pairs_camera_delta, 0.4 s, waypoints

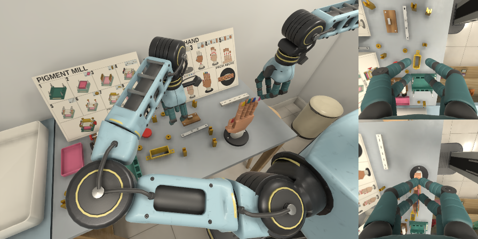R 301 -92 600, 1 58 81, 39 75 -54, 0, tips 18 -5 130, 19 8 130, -19 8 131, -19 -7 131. L -16 -15 571, 5 62 79, 38 72 -58, 25, tips 18 21 131, 19 -21 131, -19 -21 131, -19 21 131. Base. Camera 676, -3 -62 -79

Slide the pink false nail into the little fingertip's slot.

R: position x=-2 y=+6 z=+11 rotation rx=-0.1 ry=+0.1 rz=-0.1 grip=+1 thumb thumb_x=+0 thumb_y=+2 thumb_z=-1 index index_x=+0 index_y=-3 index_z=-2 middle middle_x=+0 middle_y=-4 middle_z=-1 ring ring_x=+0 ring_y=+5 ring_z=-1 | L: position x=+0 y=+0 z=+0 rotation rx=+0.3 ry=-0.1 rz=+0.1 grip=-1 thumb thumb_x=+0 thumb_y=+0 thumb_z=-1 index index_x=+0 index_y=+0 index_z=+0 middle middle_x=+0 middle_y=+0 middle_z=+0 ring ring_x=+0 ring_y=+0 ring_z=+0 | base forward=+0 left=-1 turn_left=+0.0
